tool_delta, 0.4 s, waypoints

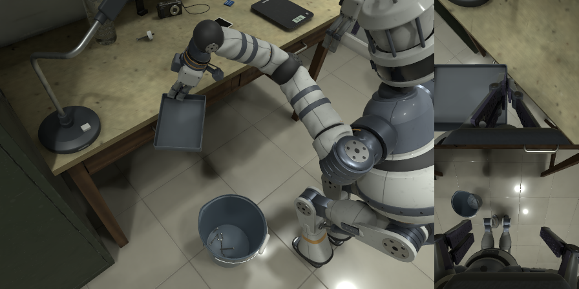R 404 540 801, 0 100 0, 76 0 65, 120. L -89 606 624, -37 91 17, 5 -16 99, 2. Camera 1443, 3 81 59, 100 -4 0

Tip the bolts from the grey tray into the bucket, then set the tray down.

R500500500 L499600510494498537498
